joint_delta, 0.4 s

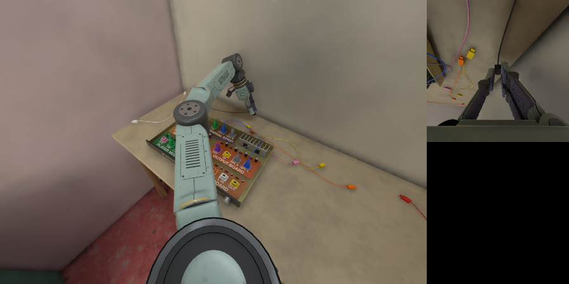R joints -15 91 84 44 65 88 -105, 885 -194 65, -12 -48 -87, 97 -24 -1, 12. Torso joints 620. Base. Camera 235 0 547, 67 0 -75, 0 -100 0

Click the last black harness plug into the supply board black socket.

R555614546446565642709488 B500500500
